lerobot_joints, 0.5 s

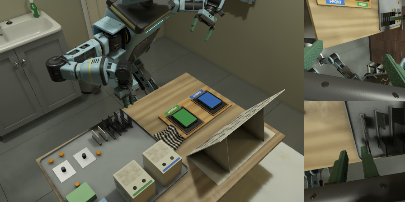R joints 112 101 -78 133 -87 92 47, 316 -446 118, 1 0 -100, -25 -97 0, 24. L joints 101 50 -46 124 -69 75 -138, 410 100 265, -1 -74 -68, -52 -58 63, 110. Torso joints 372. Base. Camera 971 -1123 1029, -43 57 -69, 82 57 -4
{"right_j1.pos": 112.1, "right_j2.pos": 100.6, "right_j3.pos": -78.5, "right_j4.pos": 132.8, "right_j5.pos": -86.5, "right_j6.pos": 91.7, "right_j7.pos": 46.7, "right_grip.pos": 22, "left_j1.pos": 100.5, "left_j2.pos": 49.7, "left_j3.pos": -46.5, "left_j4.pos": 123.5, "left_j5.pos": -69.5, "left_j6.pos": 75.4, "left_j7.pos": -138.2, "left_grip.pos": 100, "t1.pos": 372.1, "forward.pos": 0.0, "left.pos": 0.0, "turn_left.pos": 0.0}

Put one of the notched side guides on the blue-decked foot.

{"right_j1.pos": 113.2, "right_j2.pos": 109.4, "right_j3.pos": -80.4, "right_j4.pos": 135.5, "right_j5.pos": -86.3, "right_j6.pos": 90.7, "right_j7.pos": 40.5, "right_grip.pos": 22, "left_j1.pos": 100.7, "left_j2.pos": 49.6, "left_j3.pos": -46.4, "left_j4.pos": 123.6, "left_j5.pos": -69.5, "left_j6.pos": 75.5, "left_j7.pos": -138.0, "left_grip.pos": 100, "t1.pos": 371.3, "forward.pos": 0.0, "left.pos": 0.0, "turn_left.pos": 0.0}
